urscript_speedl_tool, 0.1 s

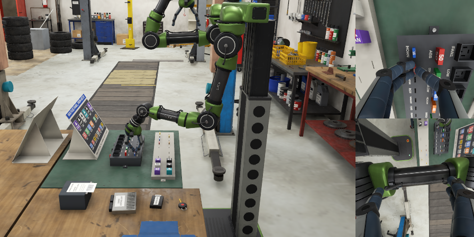R 50 147 2041, 0 100 0, -100 0 -2, 126, tips 0 -75 146, 12 74 147, -12 74 147. L -222 795 1726, 5 100 0, -99 5 9, 0, tips 0 9 144, 12 -8 146, -12 -7 147. Base. Camera 1647, 1 33 94, 100 -2 0

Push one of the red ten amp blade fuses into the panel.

speedl(in_tool([0.000, 0.000, 0.000, 0.00, 0.00, 0.00]), a=5) # right
rq_move(0) # right
set_thumb([0.000, 0.000, 0.000]) # right
set_index([0.000, 0.000, 0.000]) # right
set_middle([0.000, 0.000, 0.000]) # right
speedl(in_tool([0.000, 0.000, 0.025, 0.00, 0.00, 0.00]), a=5) # left
rq_move(254) # left
set_thumb([0.000, -0.042, -0.030]) # left
set_index([0.000, 0.035, -0.020]) # left
set_middle([0.000, 0.035, -0.020]) # left
set_base([0.000, 0.000, 0.00])
